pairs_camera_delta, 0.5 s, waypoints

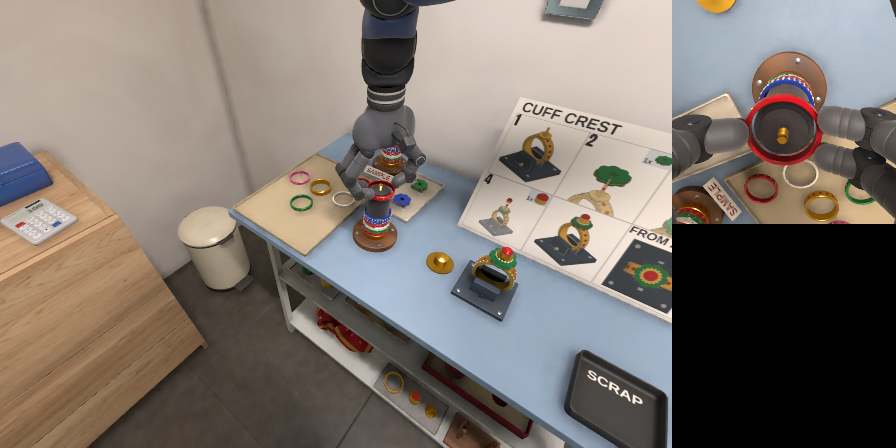R 91 -71 623, 6 70 71, -95 27 -18, 47, tips 0 -36 161, 15 32 159, -15 34 161. Camera 532, 0 -71 -71

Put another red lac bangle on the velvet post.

position x=+1 y=+35 z=+36 rotation rx=+0.1 ry=+0.0 rz=+0.0 grip=-1 thumb thumb_x=+0 thumb_y=-1 thumb_z=+0 index index_x=+0 index_y=+1 index_z=+0 middle middle_x=+0 middle_y=+1 middle_z=+1
